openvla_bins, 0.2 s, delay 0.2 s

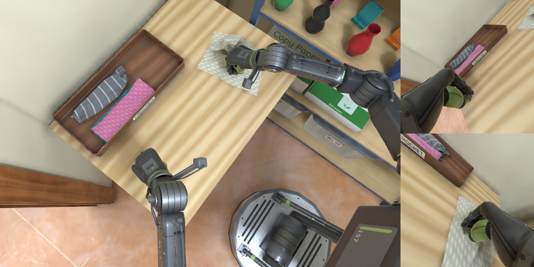R 117 -222 982, -4 23 97, -78 -62 12, 0, tips 14 43 123, 22 52 126, 4 50 126, -13 51 122, -27 53 109. L -125 93 794, -3 23 97, 62 77 -16, 0, tips 12 -42 124, 22 -48 125, 4 -51 125, -12 -51 122, -28 -53 109. Base. Camera 933, 1 -25 -97

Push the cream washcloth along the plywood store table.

127 129 134 128 128 128 0 128 128 128 128 128 128 128 128 128 128 128 128 128 128 128 127 131 127 128 128 128 0 128 128 128 128 128 128 128 128 128 128 128 128 128 128 128 128 128 128
